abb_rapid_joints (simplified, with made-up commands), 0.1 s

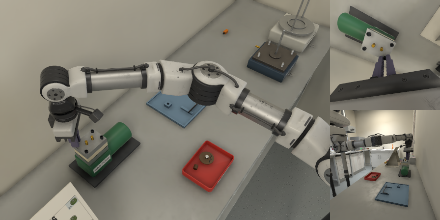R joints 5 96 -87 53 93 -97 -167, 861 247 147, -1 -1 -100, -58 81 0, 9. Torso joints 611. Base. Camera 379 533 866, 36 -55 -75, -82 -57 3
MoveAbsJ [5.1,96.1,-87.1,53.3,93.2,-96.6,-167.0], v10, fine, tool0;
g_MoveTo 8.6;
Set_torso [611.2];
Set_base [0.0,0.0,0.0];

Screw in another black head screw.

MoveAbsJ [5.1,95.7,-86.3,53.3,92.6,-96.9,-148.6], v40, fine, tool0;
g_MoveTo 0.4;
